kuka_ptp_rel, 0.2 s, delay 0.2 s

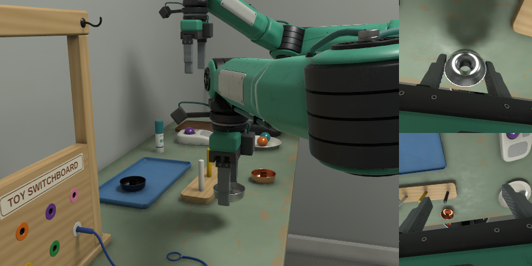R joints 85 21 -60 76 78 -116 51, 680 -129 261, 0 0 -100, 0 -100 0, 110. L joints 82 52 -90 116 -97 87 -116, 514 232 68, 0 0 -100, 0 -100 0, 58. Torso joints 576. Camera 383 897 360, 26 -93 -26, -96 -27 0

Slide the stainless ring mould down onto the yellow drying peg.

R: PTP_REL {A1 0.00, A2 0.01, A3 0.01, A4 0.06, A5 0.01, A6 -0.02, A7 0.05}
L: PTP_REL {A1 1.41, A2 -5.86, A3 0.79, A4 -3.93, A5 1.42, A6 1.42, A7 1.89}
L: GRIP(54.1)
